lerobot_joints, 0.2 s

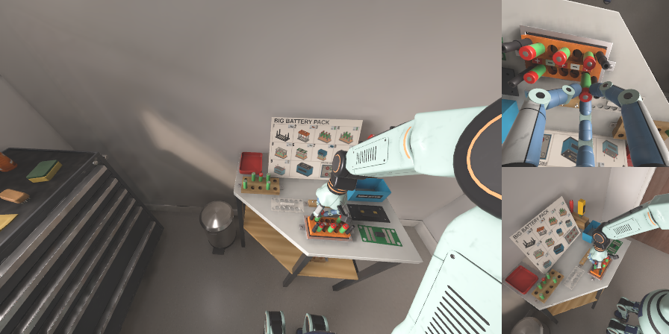R joints 4 14 120 1 38 -75, 389 -29 107, 0 0 -100, 34 94 0, 13, tips 0 -15 146, 13 7 146, -12 7 146. Torso joints 253. Base. Camera 54 215 682, 69 5 -72, 7 -100 0
{"j1.pos": 4.2, "j2.pos": 13.5, "j3.pos": 119.7, "j4.pos": 1.4, "j5.pos": 37.7, "j6.pos": -75.2, "grip.pos": 9, "thumb_x.pos": 0.0, "thumb_y.pos": -14.8, "thumb_z.pos": 145.7, "index_x.pos": 12.9, "index_y.pos": 7.4, "index_z.pos": 145.9, "middle_x.pos": -12.5, "middle_y.pos": 7.4, "middle_z.pos": 145.8, "t1.pos": 252.7, "forward.pos": 0.0, "left.pos": 0.0, "turn_left.pos": 0.0}

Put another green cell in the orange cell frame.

{"j1.pos": 3.6, "j2.pos": 13.9, "j3.pos": 120.0, "j4.pos": -0.5, "j5.pos": 36.9, "j6.pos": -73.2, "grip.pos": 0, "thumb_x.pos": 0.0, "thumb_y.pos": -7.5, "thumb_z.pos": 142.0, "index_x.pos": 2.7, "index_y.pos": 1.8, "index_z.pos": 140.4, "middle_x.pos": -2.3, "middle_y.pos": 1.8, "middle_z.pos": 140.2, "t1.pos": 252.7, "forward.pos": 0.1, "left.pos": 0.0, "turn_left.pos": 0.0}
